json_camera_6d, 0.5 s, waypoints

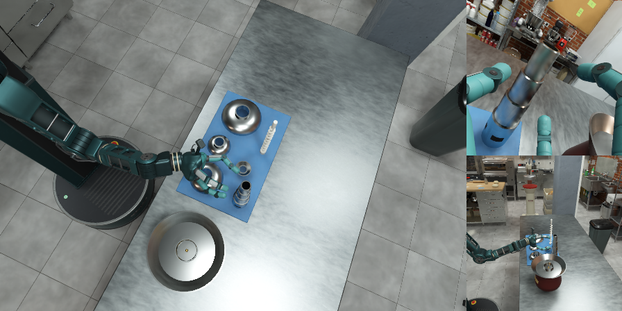R -19 86 953, 87 48 -9, -48 81 -34, 84, tips 0 -51 153, 43 25 153, -43 25 153. Base. Camera 2019, 6 -34 -94
{"arm": {"position": [-0.019, 0.086, 0.953], "rotation": [0.089, -0.343, -0.935, -0.483, 0.806, -0.342], "gripper": 0.084, "thumb": [0.000, -0.051, 0.153], "index": [0.043, 0.025, 0.153], "middle": [-0.043, 0.025, 0.153]}, "base": [0.000, 0.000, 0.000]}

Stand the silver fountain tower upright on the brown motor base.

{"arm": {"position": [-0.015, 0.093, 0.949], "rotation": [0.062, -0.339, -0.939, -0.499, 0.804, -0.324], "gripper": 0.084, "thumb": [0.000, -0.051, 0.153], "index": [0.043, 0.026, 0.153], "middle": [-0.043, 0.026, 0.153]}, "base": [0.000, 0.000, 0.000]}
